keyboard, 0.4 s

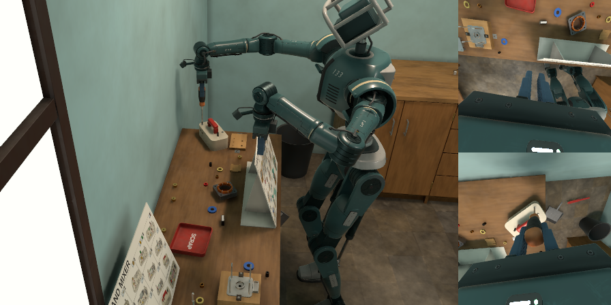R -105 1039 2006, 0 100 3, -6 -3 100, 28. L 123 904 1340, 0 100 0, 22 0 98, 13. Base. Camera 1275, 1 56 83, 100 -2 0

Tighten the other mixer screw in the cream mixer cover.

R> a1 f6 x28
